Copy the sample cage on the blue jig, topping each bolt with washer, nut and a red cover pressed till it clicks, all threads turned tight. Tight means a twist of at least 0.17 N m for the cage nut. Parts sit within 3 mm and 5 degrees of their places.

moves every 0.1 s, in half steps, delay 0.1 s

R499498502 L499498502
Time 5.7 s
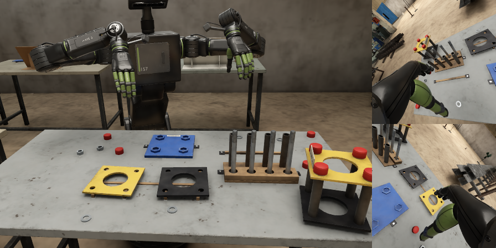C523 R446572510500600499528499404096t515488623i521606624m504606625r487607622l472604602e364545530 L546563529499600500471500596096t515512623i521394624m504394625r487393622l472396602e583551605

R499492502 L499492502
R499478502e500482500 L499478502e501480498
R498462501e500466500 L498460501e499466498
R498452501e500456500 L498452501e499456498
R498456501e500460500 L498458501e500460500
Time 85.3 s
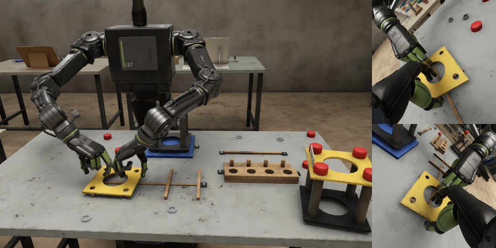C523 R421628458499600500599501484053t515512625i523581625m506580626r490540566l478539559e361574525 L450627454500600501599500485054t515488624i523418625m506420625r490460566l479461559e518567505

R508526503m499504500 L493526507m501495500
R508520503m499504499 L493520507
R508510501m499505499 L493512507m501494500
R508502503m500505499
Rm500506500
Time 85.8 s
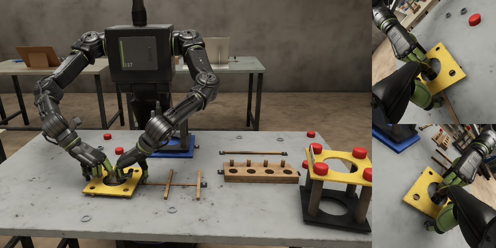C523 R421633458499600500599500484053t515512625i523581625m506579625r490540566l478539559e363576526 L450633454500600501599501485055t515488624i523418625m506420625r490460566l479461559e516570506

Rm500507500 Lm501494500
Rm500508500
Rt500505500i500495500m500498501 Lt500495500i500505500m500502500
Rm500497501 Lm500505500
Rt500505500i500495500m500496501 L493498507t500495500i500505500m500505500
Rt500504500i500495500m500495500 Lt500496500i500505500m500505500
Rt500504500i500495500m500495500 Lt500496500m500505500
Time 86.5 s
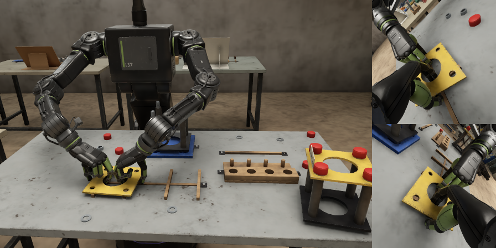C523 R422633458500600500599500484043t515517625i523576626m506574626r490540566l478539559e363576525 L450633454499600501599501484044t515483624i523424625m506425625r490460566l479461559e516570506

Rt500504500i500495500m500495500 Lt500496500i500504500m500505500
Rt500505500i500495500m500495500 Lt500496500i500504500m500505500
Rt500500499i500495500m500499500 Lt500501500i500504500m500501500
Rt500505499i500498499m500498499 Li500504500
Rt501513498i500495499m500494498r500501498l501500498 Li500504500
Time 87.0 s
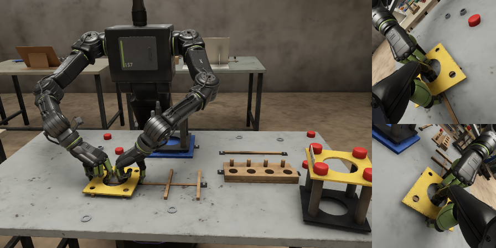C523 R422633458499600500599501484036t515519624i524570626m506570626r490540566l478539559e363576525 L449633454500600501599500484038t515482624i524430625m506430626r490460566l479461559e516570506

Rt502521496i499492498m500491497r500500497 Lt500494500i500501500m500504499
Rt502521495i499490498m500490497l501500497 Lt501486498i500504499m500507498r500500498l500499498
Rt502521495i499489497m499489496r500500497 Lt501484497i499505498m500508497r500500497l501500497
Rr500500497l500500498 Li499506498l501500497
Rr500500497l500500498 Lt501485497i499507498m499509497r500500497l501499497
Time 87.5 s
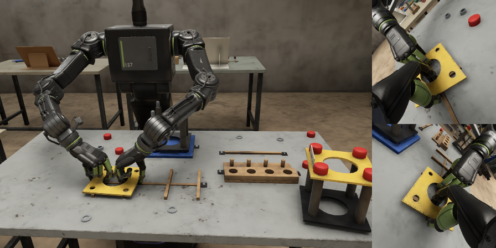C523 R422633458499600500599501484033t515521624i523569625m506569625r490540562l479540556e363576525 L449633454500600501599500484034t515480624i523431625m507431625r490460563l479461557e516570506

Rr500500497l500500498 Lr500500497l501500498
Li500507499l500500498
Rr500501497l500501498 Lt501484497r500500497l500500498
Lt501482496i499508498m500510497l500500498
R500496502 Lt501485497i499507498m500509497r500499497l500499498
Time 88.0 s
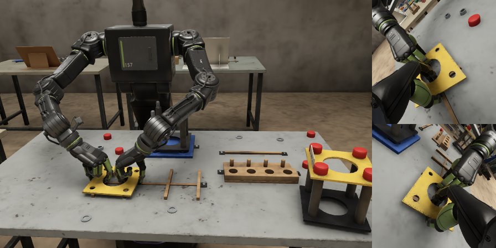C523 R422633458499600500599501484033t515521624i523569625m506569625r490541558l478540553e363576525 L449633454500600501599500484034t515480624i524431625m506431625r490460559l479460553e516570506

R502496502m500489497r500501499l500501498 L502496502i499507499
Lm499508498l500499499
Lr500499499l500499499
Rr499501499
hold
R500488502 L502490502r499499499
R500474502 L502476502
R503460506 L503462506m499509497
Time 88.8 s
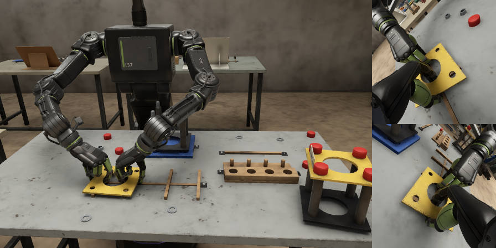C523 R422632458499600500599501484033t515521625i524569625m507569626r490542556l478541551e363575525 L450632454500600501599500484034t515480624i523431626m506431626r490458556l478459551e517569506

R505450511 L505452511t501482496i500509497m499511496
R513438523e480476498 L513440523t501480496
R520426534500498500500e478472499 L522428536500498500500t502479495i499510497
R527418543e478472501 L530420545i499509498m500511496
R530416545500498498500e482472498 L531416545500498500500
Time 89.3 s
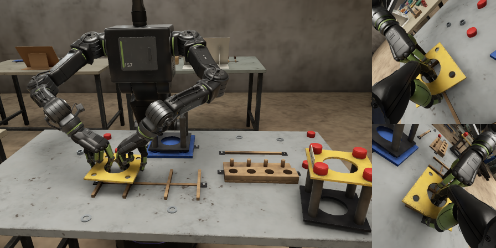C523 R426618463499600500599501485033t515521625i524569625m507569626r489542556l478541551e357570525 L453618460500600501599500484034t515479624i523431625m506431626r490458556l478459551e530563507

R529416543500498498500e485470496 L530416545500498500500
R529414543 L530414545500498500500
R530416547500498500500 L532418549e550462516
R534422550 L534422552500498500500e551462520
R539428558502498500500 L539430558502498500500e554470528
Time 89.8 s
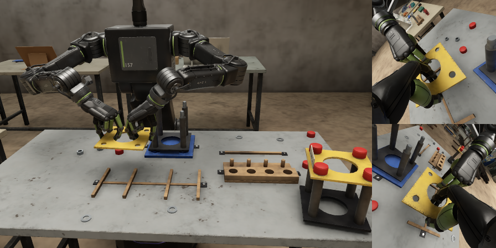C523 R434597475499600499599501486033t515521625i524569625m507569626r489542556l478541551e353562524 L461597472500600500599500486033t515479624i523431625m507431626r490458556l478459551e545554512

R544438563 L546440563502498500500e554478534
R548452569500498500500 L549452571e559480541
R551462574 L553462576500498500500
R554472578500498500500 L554472578
R554478578 L554480578502498500500
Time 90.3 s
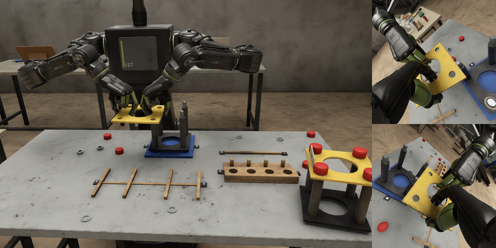C523 R446584493499600500599501487033t515521625i524569625m507569626r489542556l478541551e356557521 L474584490500600500599500488033t515479624i523431625m507431626r490458556l478459551e562549525

R554488578502498498500 L554488578502498500500
R554494578 L556494580502498500500
R552500578500498500500 L554500578
R549506577500496500500 L551506576500498500500
R542512564 L544514563
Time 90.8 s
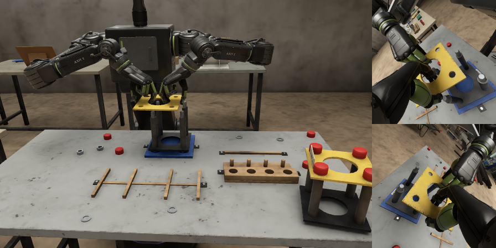C523 R461583514499600500599501489033t515521625i524569625m507569626r489542556l478541551e366558517 L489583511500600500599500489033t515479624i523431625m507431626r490458556l478459551e576546547

R528518545 L530520545502498500500
R513516525 L515516524
R501506510 L505506509
R496498502
L498496500
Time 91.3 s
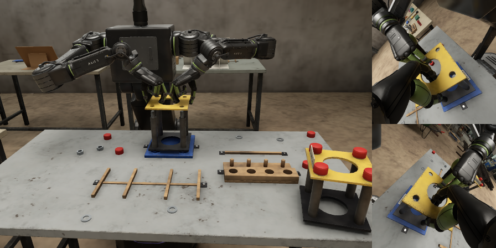C523 R466588522499600500599501490033t515521624i524570625m507569626r489542556l478541551e369560516 L495587519500600501600501490033t515479624i523431625m507431626r490458556l478459551e580544556

R498496502
R498502500500498500500 L500502502m498512495
R498510498500496498500 L500510502498496498500
R498516498 L500516500
R498514500 L498514500
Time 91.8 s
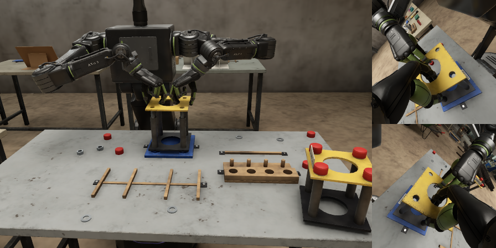C523 R467590522500600500600500491033t515521624i524570625m507569626r489542556l478541551e369562517 L495589519500600500600500491033t515479624i523431625m506431626r490458556l478459551e580544557

R496514502 L498514500
R496518502 L498518502
R498522502 L500522502
R498522502 L500522502
R496516502 L498516502
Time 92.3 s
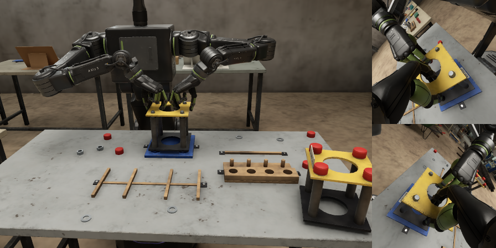C523 R467596522500600500600500492033t515521624i524570625m507569626r489542556l478541551e368566518 L495595519500600501600500491033t515479624i523431625m506431626r490458556l478459551e580546557

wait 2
L500500502
hold
R498502502t500511498i500495499m499494498 L500502502t502490498i500505499m500506498
R498502502500502500500t500499500i500499500m500499500 L500502502500502500500t500501500i500501500m500501500
Rt500498500i500502500m500502500 Lt500502500i500498500m500498500
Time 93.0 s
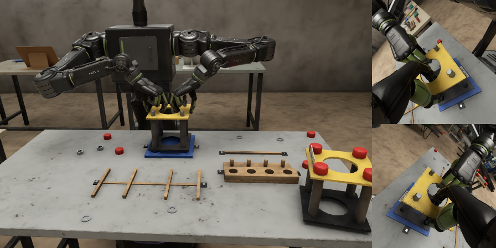C523 R467597522501600500600499491034t515521625i524570625m506570626r489542556l478541551e368567519 L495597519500600500600500491034t515480624i523431625m506431625r490458556l478459551e580546557

Rt500496500i500504500m500504500 Lt500504500i500496500m500496500
Rt500491500i500510500m500512500r500499502l500499501 L498500502t500509500i500489500m500488500r500501502l500501502
Ri500511500m500511499r501497503l501497503 Lt500508500i500489500m500488500r501503503l501503503
R498484504t500495500i500507500m500507499r500499506l501498505 L496488502t500504500i500493500m500493500r500501506l501502505
R500458504t500499500i500502500m500506499r500500504 L495468505m500494499r500501504
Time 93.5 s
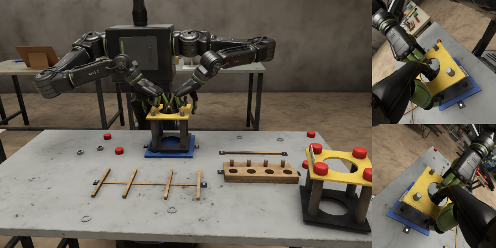C523 R466598522500600500600500490052t515512625i524581625m507577626r490540559l478539553e368566519 L496597519500600500600500491053t515488624i523419625m506422626r490460559l478461553e580546557

R498446502m500507500r500500503 L494454503m500494499
R492452501r500500502l500500502 L494452503r500500502l500500502
R469466494m500507500r500500502e478472503 L489462489m500494500r500500502
R436476485r500500502l500500502 L480478468m500495500r500500502l500500502
R407480477m500501500r500500502 L474490453500498498500m500499500r500500502e479508446
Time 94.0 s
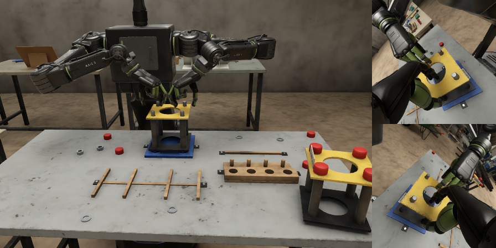C523 R462588520500600500600500491056t515512625i524582625m506584625r490540564l478539557e361560519 L495588517500600500600500491056t515488624i523419625m506416625r490460564l478461558e578545552

R392484477m500497500r500500502l501500502 L472502451m500502500r500500502l501500502e480508450
R390486475 L480504464m500503500
R392488475498498502500 L490502485500500500500r500500501
R394488474m500499500
R392490473
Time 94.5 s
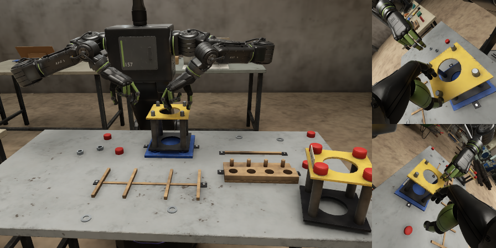C523 R434584513500600499600500491055t515512625i524582625m506582625r490540566l479539559e338557535 L490588507500600501600500492055t515488624i523419625m506418625r490460566l479461560e575547545

R398494474
R415496478
R442498487
R473498495 L500498502
hold
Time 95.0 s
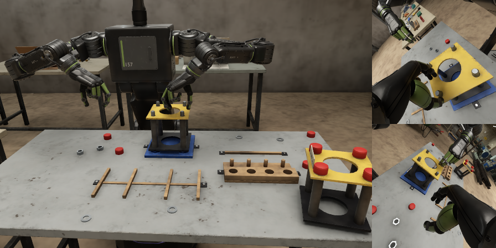C523 R412583506500600500600500491055t515512625i524582625m506582625r490540566l479539559e329556547 L490588507500600500600500492055t515488624i523419625m506418625r490460566l479461560e575547545

hold
hold
R500498502
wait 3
Li500499500m500501500
R498500502 Lt500505501i498493501m499511497
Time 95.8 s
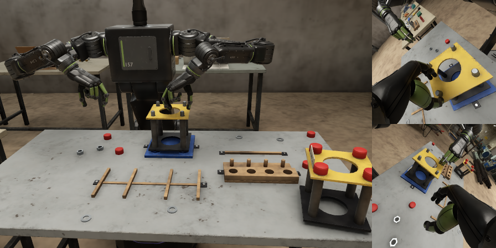C523 R412583506500600500600500491055t515512625i524582625m506582625r490540566l479539559e329556547 L490588507500600500600500492055t515488624i523418625m506418625r490460566l479461560e575547545

Lt500514501i495484501m499526482
Lt500520499i494480499m499533463
R500498502 Lt501518498i494484497m501525460
Li498492498m501511472
Li498497499m501504489
